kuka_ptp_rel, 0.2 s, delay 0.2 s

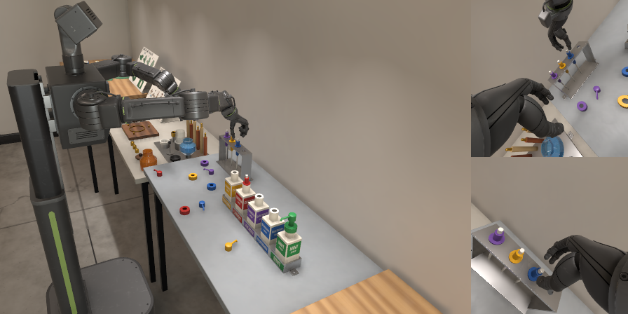R joints 93 19 -108 71 66 -52 60, 670 -63 193, 0 0 -100, 100 9 0, 32, tips 13 17 105, 20 62 105, 6 61 105, -8 34 55, -18 33 50. L joints 88 49 -92 121 54 -69 64, 505 119 231, 0 0 -100, -97 26 0, 45, tips 12 -11 104, 20 -68 105, 5 -68 106, -8 -34 55, -18 -33 50. Torso joints 753. Base. Camera -51 -1329 829, 44 78 -45, 88 -47 4

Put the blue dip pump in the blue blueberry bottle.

R: PTP_REL {A1 -0.76, A2 -0.12, A3 -0.23, A4 -0.19, A5 -0.83, A6 0.52, A7 0.59}
R: GRIP(21.8)
R: SET_thumb({thumb_x 0.0, thumb_y 2.0, thumb_z 0.0})
R: SET_index({index_x 0.0, index_y -2.0, index_z 0.0})
R: SET_middle({middle_x 0.0, middle_y -2.0, middle_z 0.0})
L: GRIP(45.0)
